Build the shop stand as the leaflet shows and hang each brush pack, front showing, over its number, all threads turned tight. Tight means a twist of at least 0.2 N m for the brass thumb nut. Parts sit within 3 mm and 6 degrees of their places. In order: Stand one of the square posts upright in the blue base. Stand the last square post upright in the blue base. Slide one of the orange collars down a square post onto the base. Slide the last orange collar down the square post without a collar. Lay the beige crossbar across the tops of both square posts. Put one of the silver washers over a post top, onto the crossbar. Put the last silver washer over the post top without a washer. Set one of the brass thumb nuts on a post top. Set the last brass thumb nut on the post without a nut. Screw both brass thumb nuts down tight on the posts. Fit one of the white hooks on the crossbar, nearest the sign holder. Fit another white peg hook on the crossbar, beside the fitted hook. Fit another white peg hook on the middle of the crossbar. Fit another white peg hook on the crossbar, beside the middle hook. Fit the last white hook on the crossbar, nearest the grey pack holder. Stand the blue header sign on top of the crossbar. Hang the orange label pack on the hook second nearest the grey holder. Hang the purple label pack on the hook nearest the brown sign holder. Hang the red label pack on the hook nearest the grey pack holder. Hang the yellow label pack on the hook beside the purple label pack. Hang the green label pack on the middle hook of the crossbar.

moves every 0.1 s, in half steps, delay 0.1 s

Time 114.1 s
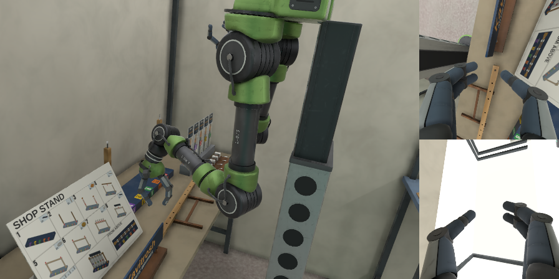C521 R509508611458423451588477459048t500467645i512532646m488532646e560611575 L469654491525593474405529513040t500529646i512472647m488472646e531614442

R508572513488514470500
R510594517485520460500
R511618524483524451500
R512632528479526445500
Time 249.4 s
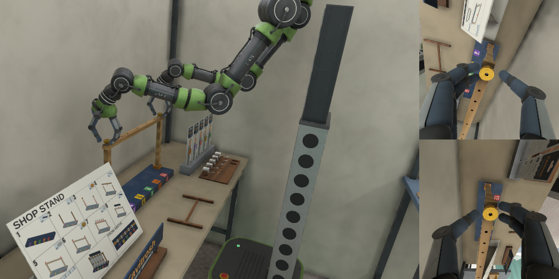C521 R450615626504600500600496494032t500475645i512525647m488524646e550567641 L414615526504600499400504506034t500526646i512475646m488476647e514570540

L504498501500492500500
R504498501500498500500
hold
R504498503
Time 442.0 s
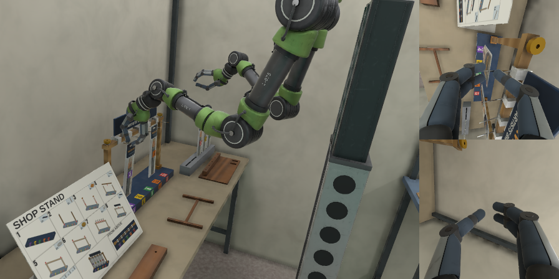C521 R493577650407531520465409478013t500484646i512515647m488515647e586580573 L436616533481598500406482529014t500516646i512486647m488486646e532576476

L497500495519510521500
L497498495523510525500
L499500496520508531500
L501500496517504535500
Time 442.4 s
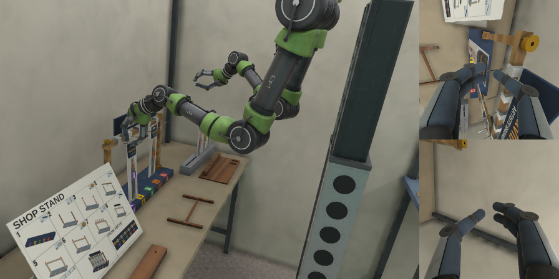C521 R493577650407531520465409478013t500484646i512515647m488515647e586580573 L435616533470595511410468531014t500516646i512486647m488486646e536578471

L503502496513500536500
L502500498513500536500
L502500498512500532500
L502502500511500526500
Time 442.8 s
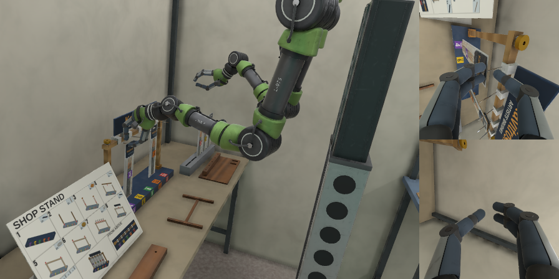C521 R493577650407531520465409478013t500484646i512515647m488515647e586580573 L435616533451585519420447528014t500516646i512485647m488486646e544580466

L496502501508500517500
L487502504
L481502505
L479502505
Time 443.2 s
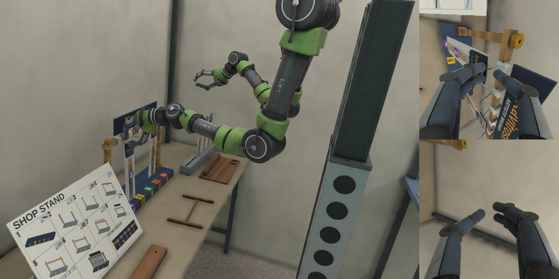C521 R493576649407531520465409478013t500484646i512515647m488515647e586580573 L433617534443579522425439525014t500516646i512485647m488485646e547581464

L486500502
hold
hold
L502498498
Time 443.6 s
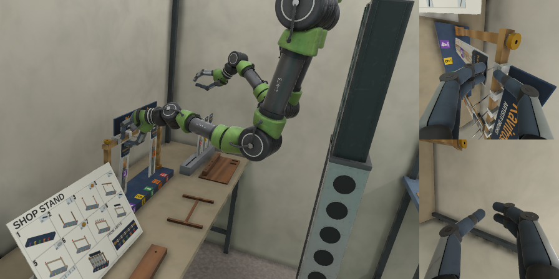C521 R492577650407531520465409478013t500484646i512515647m488515647e586580573 L431617535443579522425439525014t500516646i512485647m488486646e545580465

hold
hold
hold
hold
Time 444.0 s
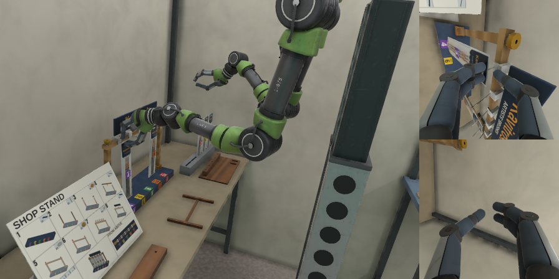C521 R493577649407531520465409478013t500484646i512515647m488515647e586580573 L431617535443579522425439525014t500516646i512485647m488486646e545580465

hold
hold
hold
hold
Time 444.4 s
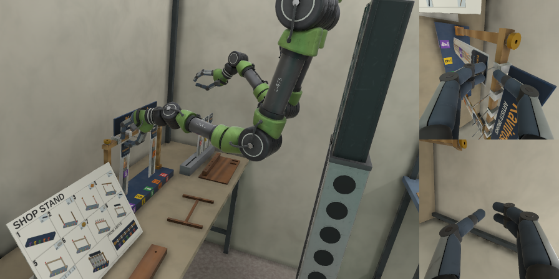C521 R493577650407531520465409478013t500484646i512515647m488515647e586580573 L431617535443579522425439525014t500516646i512485647m488486646e545580465

hold
hold
hold
hold
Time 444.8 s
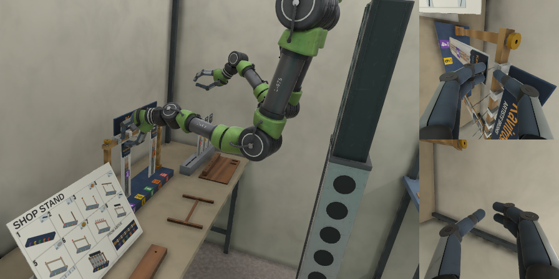C521 R493577650407531520465409478013t500484646i512515647m488515647e586580573 L431617535443579522425439525014t500516646i512485647m488486646e545580465

hold
hold
hold
hold
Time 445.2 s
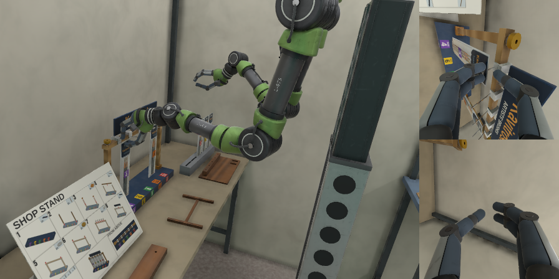C521 R493577650407531520465409478013t500484646i512515647m488515647e586580573 L431617535443579522425439525014t500516646i512485647m488486646e545580465

hold
hold
hold
hold
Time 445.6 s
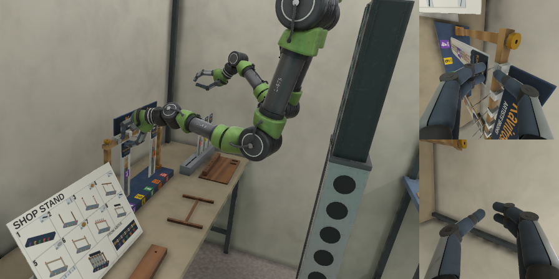C521 R493577650407531520465409478013t500484646i512515647m488515647e586580573 L431617535443579522425439525014t500516646i512485647m488486646e545580465

hold
hold
hold
hold
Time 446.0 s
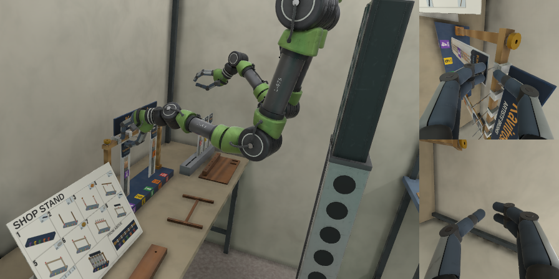C521 R493577650407531520465409478013t500484646i512515647m488515647e586580573 L431617535443579522425439525014t500516646i512485647m488486646e545580465

hold
R503500496 L505496497
R508516487496504497500 L513484494
R514534474491510495500 L526470489
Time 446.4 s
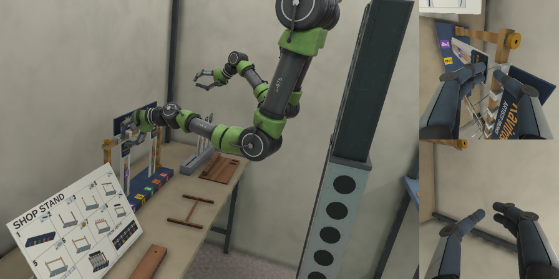C521 R493577649407531520465409478013t500484646i512515647m488515647e586580573 L431617535443579522425439525014t500516646i512485647m488486646e545580465

R522558459483516490500 L543464484499498496500
R527576447478522487500 L557468482495496491500
R533590438474526484500 L572490478492492485500
R535598434472528482500 L580516479487488478500
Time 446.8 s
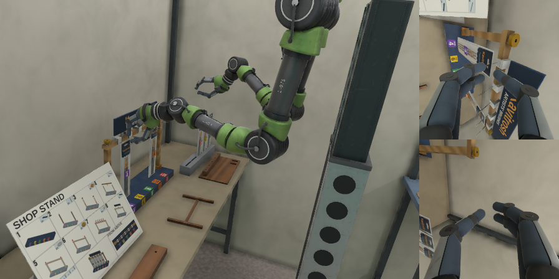C521 R496587643412539526458410491013t500484646i512515647m488515647e590581567 L438612532445581520423441525014t500516646i512485647m488486646e549581462

R538600433472528482500 L584552475484484468500
R538602433472528480500 L586580476481482461500
R538600433474528482500 L584602473480482457500
R538600433474528480500 L583610471478480455500
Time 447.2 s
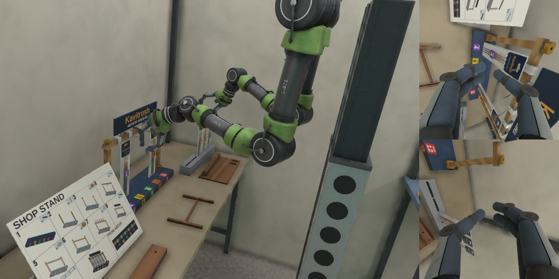C521 R502605632421553532449415513013t500484646i512515647m488515647e597582559 L453621528460591508411459522014t500516646i512485647m488486646e553581460

R538598431474528480500 L581612471478480455500
R538598431474528480500 L581612471478480455500
R540598431474528480500 L577604472479482459500
R540598433474528480500 L568592475481484463500
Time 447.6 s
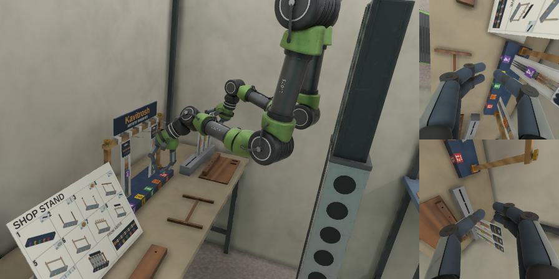C521 R509623620434566536444425535013t500484646i512515647m488515647e603581554 L467641523485599492402486515014t500516646i512485647m488486646e552581461

R540598431476528481500 L555570479486488470500
R540596431476528481500 L542552486489490476500
R540596429476528481500 L526530489
R540594429477528479500
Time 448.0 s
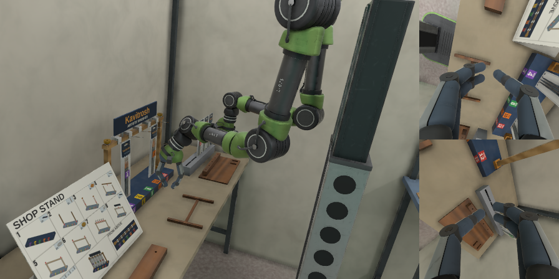C521 R516640609449578536443438554013t500484646i512515647m488515647e607581552 L477653520503599483400505508014t500516646i512485647m488486646e550581464

R540590433477528479500
R537584436478526481500
R532570446482522483500
R524554459488516488500
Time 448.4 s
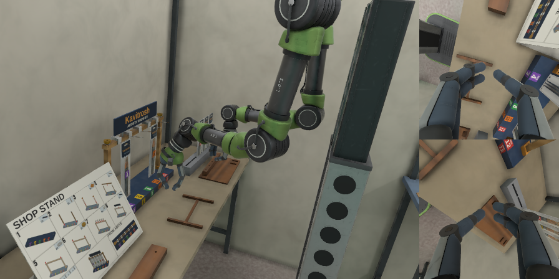C521 R523656597464588532447453570013t500484646i512515647m488515647e608581553 L478654519505598483400506507014t500516646i512485647m488486646e549581465

R516530474491510493500
hold
hold
R502500498
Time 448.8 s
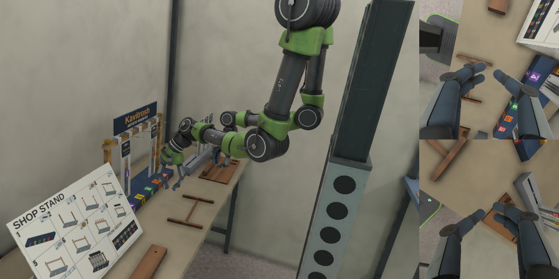C521 R525661593470591530450459576013t500484646i512515647m488515647e608581553 L477654519505598483400506507014t500516646i512485647m488486646e549581465

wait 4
R500498498
hold
hold
B501498498
B504490492
B509478484
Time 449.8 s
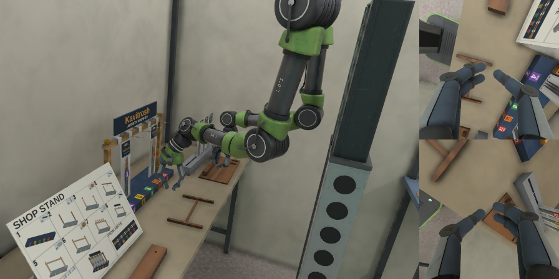C521 R525661593470591530450459576013t500484646i512515647m488515647e608581554 L477654520505598483400506507014t500516646i512485647m488486646e549581465

R501502504 B514467476
B518457469
B521448462
R501502504500500500500 B523442458
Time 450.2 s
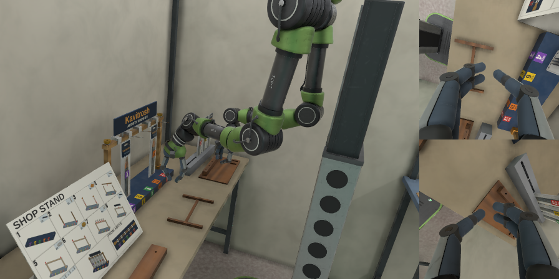C521 R531661610472591532455458579013t500484646i512515647m488515647e611581566 L479654540503598483401506514014t500516646i512485647m488486646e547581482

B524439455
B524438454
B523439454
B522442457
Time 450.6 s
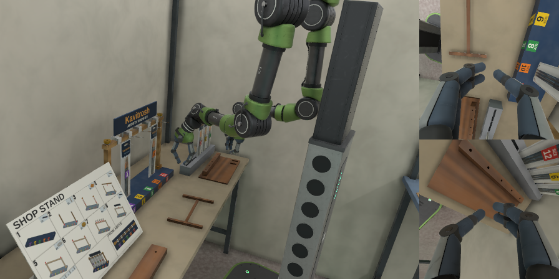C521 R547662646477591535465459584013t500484646i512515647m488515647e620581591 L485654583501598482404506527014t500516646i512485647m488486646e545581515

B520447461
B518455467
B515464473
B511475481
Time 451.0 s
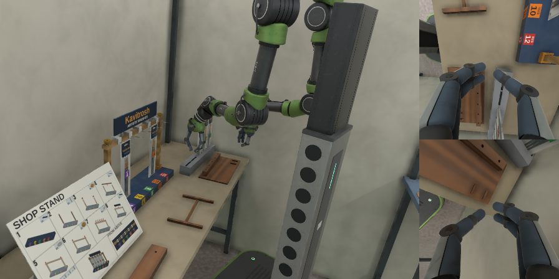C521 R565662675481591537475459588013t500484646i512515647m488515647e632581611 L497654620499598482407506537014t500516646i512485647m488486646e548581545

B506487490
hold
hold
hold
